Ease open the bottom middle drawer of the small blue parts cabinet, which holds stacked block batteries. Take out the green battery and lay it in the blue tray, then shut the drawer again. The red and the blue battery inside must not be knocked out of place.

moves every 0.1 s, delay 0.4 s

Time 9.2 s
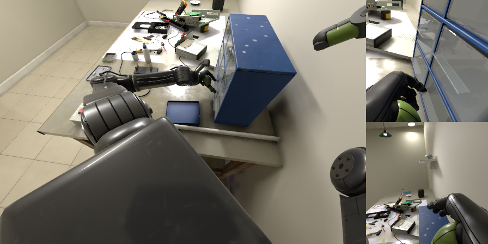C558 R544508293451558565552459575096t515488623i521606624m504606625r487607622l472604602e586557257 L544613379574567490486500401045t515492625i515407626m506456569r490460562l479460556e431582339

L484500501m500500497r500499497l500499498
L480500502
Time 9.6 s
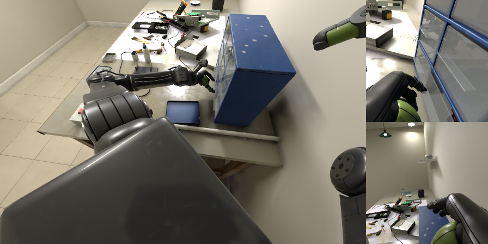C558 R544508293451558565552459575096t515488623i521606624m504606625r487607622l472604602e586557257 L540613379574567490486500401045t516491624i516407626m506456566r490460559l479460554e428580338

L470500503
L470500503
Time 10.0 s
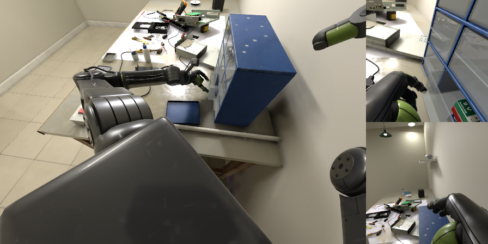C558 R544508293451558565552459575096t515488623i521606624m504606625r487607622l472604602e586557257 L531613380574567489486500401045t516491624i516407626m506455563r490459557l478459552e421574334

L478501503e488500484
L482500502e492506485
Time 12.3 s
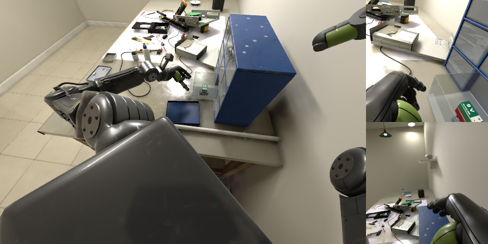C558 R544508293451558565552459575096t515488623i521606624m504606625r487607622l472604602e586558257 L509610383574567490486500401061t515505625i515402626m506457574r490459563l478461559e409578317

L501493500506506503500t500491499i500509499e501503500
L501490499509509504500t500490500i500509500e502504500
L501488499511511506500t500490500i500511500e502504500
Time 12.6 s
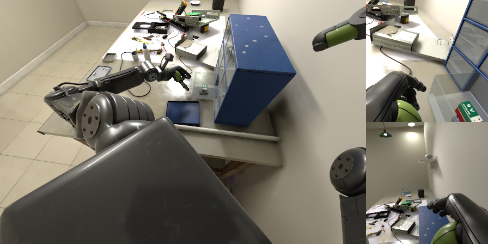C558 R544508293451558565552459575096t515488623i521606624m504606625r487607622l472604602e586558257 L509610383574567490486500401056t515502625i515406626m506457574r490460565l478461560e409578317

L501486499512512506500t500498500i500503500e503504501
L501486499512512507500t500492499i501508499m500500499r500500498l501500498e503504502
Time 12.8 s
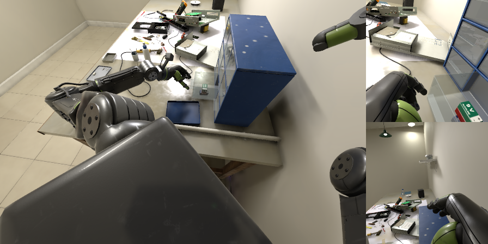C558 R544508293451558565552459575096t515488623i521606624m504606625r487607622l472604602e586558257 L509609384572569490482504402043t515493625i514414626m506457574r490460566l478461560e410578317

L500486499512512507500t500498500i500502500m500500501r499500500l501500500
L501486499513513506500t500497500m500500501r500500501
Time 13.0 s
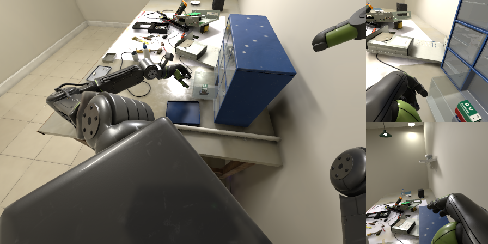C558 R544508293451558565552459575096t515488623i521606624m504606625r487607622l472604602e586558257 L509607383569572490476509403036t515488625i514419626m506457574r490460566l478461560e410579317

L501488498513513506500t501495499i501506499m500499500r500499500l499500500
L503488498513512507500t500499500i500501500m500499500r501500500l499500500
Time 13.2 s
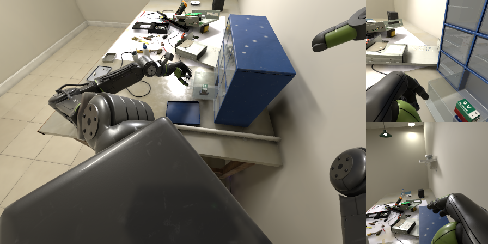C558 R544508293451558565552459575096t515488623i521606624m504606625r487607622l472604602e586558257 L509604383563577491465518408030t515485624i515423625m506457574r490460566l479461559e411580317

L504489497512512507500t500501500i500499500r500501500l501500500e505504505
L505491497512513507500m500500501r500501500l501500500e505506505
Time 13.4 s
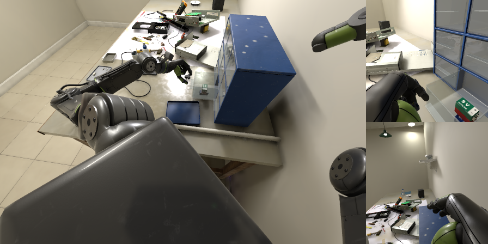C558 R544508293451558565552459575096t515488623i521606624m504606625r487607622l472604602e586558257 L508602383560580492458523412027t515482624i515425625m506457574r490460566l479461559e411579318

L505492497513513506500
L506493496513512506500
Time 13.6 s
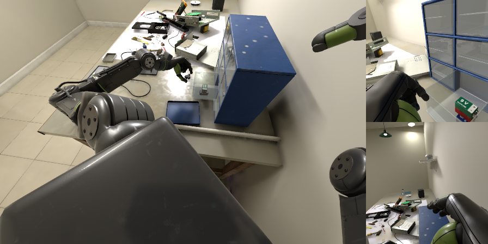C558 R544508293451558565552459575096t515488623i521606624m504606625r487607622l472604602e586558257 L509599383554584495446530421023t515480624i516428625m506456574r490459566l478461559e411577320

L507494495512512507500
L508496494512513507500
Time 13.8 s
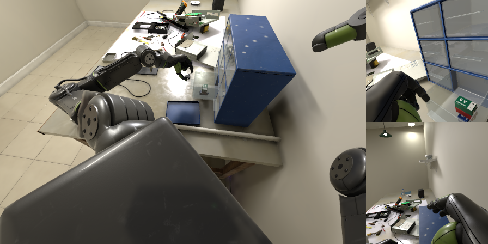C558 R544508293451558565552459575096t515488623i521606624m504606625r487607622l472604602e586558257 L509598383550586497440533427026t515481624i515425625m506456574r490460566l479461560e412579321

L508497494512513507500
L509498494512512506500
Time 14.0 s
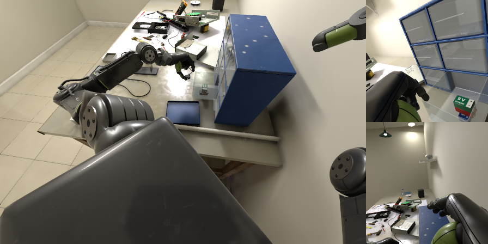C558 R544508293451558565552459575096t515488623i521606624m504606625r487607622l472604602e586558257 L510596383546589501432536436027t515482624i515425625m506456574r490460566l479461559e413578322

L510498494513512506500
L510499493513512506500
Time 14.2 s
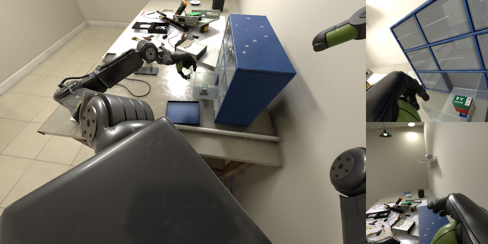C558 R544508293451558565552459575096t515488623i521606624m504606625r487607622l472604602e586558257 L511596382541591506425538446027t515482624i515425625m506456575r490460566l479461559e413576324

L510500493512513507500
L511501493512513507500
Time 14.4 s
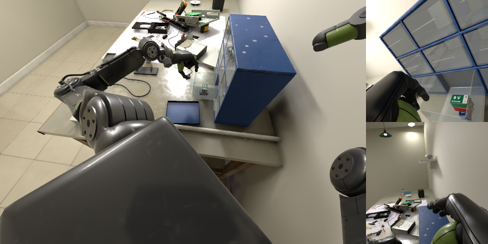C558 R544508293451558565552459575096t515488623i521606624m504606625r487607622l472604602e586558257 L513595381537592510418538457027t515482624i515425625m506456575r490460566l479461559e414575326

L512502493512512506500
L512502492513512506500
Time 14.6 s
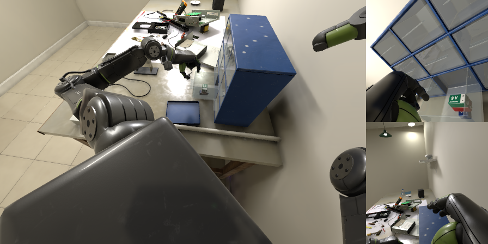C558 R544508293451558565552459575096t515488623i521606624m504606625r487607622l472604602e586558257 L515595380534593516413538468027t515482624i515425625m506456575r490460566l479461559e415574327

L512502492513512506500
L511502492512512506500
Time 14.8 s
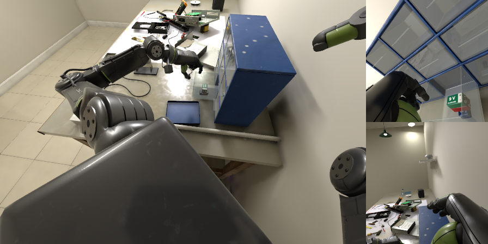C558 R544508293451558565552459575096t515488623i521606624m504606625r487607622l472604602e586558257 L517596379531593521408535480027t515482624i515425625m506456575r490460566l479461559e416572330

L510502492512512507500
L509502493511511506500
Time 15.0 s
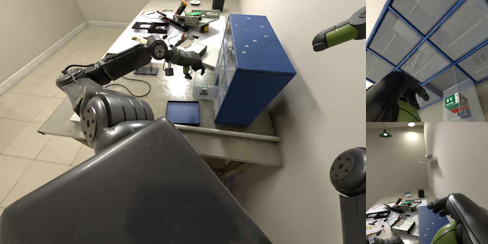C558 R544508293451558565552459575096t515488623i521606624m504606625r487607622l472604602e586558257 L519596378529592527406532492027t515482624i515425625m506456575r490460566l479461559e417570332

L508502494509509505500
L506501496506507503500
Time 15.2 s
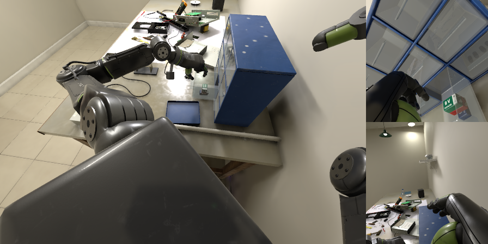C558 R544508293451558565552459575096t515488623i521606624m504606625r487607622l472604602e586558257 L522597376527590535404527506027t515482624i515425625m506456575r490460566l479461559e418568334

L504499497504504502500
hold
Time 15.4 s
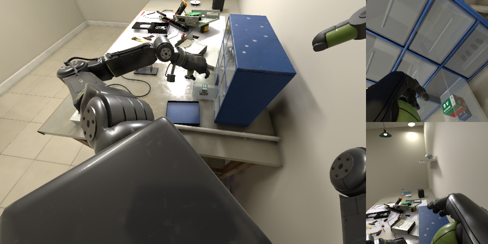C558 R544508293451558565552459575096t515488623i521606624m504606625r487607622l472604602e586558257 L524598375526588540404521516027t515482624i515425625m506456575r490460566l479461559e419566336

hold
hold
